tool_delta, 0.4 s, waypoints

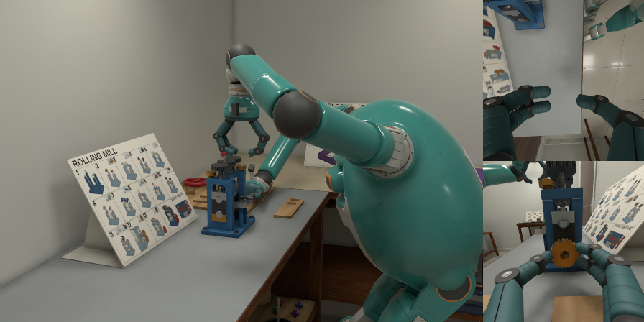R -4 507 1762, -32 -3 -95, -95 0 32, 32, tips 0 -24 144, 12 25 146, -12 24 146. L 0 294 1385, 0 100 -1, 90 -1 -43, 34, tips 0 26 130, 12 -25 130, -12 -25 130. Base. Camera 1369, 0 22 98, 100 1 0

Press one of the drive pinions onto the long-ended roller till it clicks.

R499500510500500500485t500532485i500472490m500474490 L500500500500500500501t500500500i500500500m500500500 B500500500
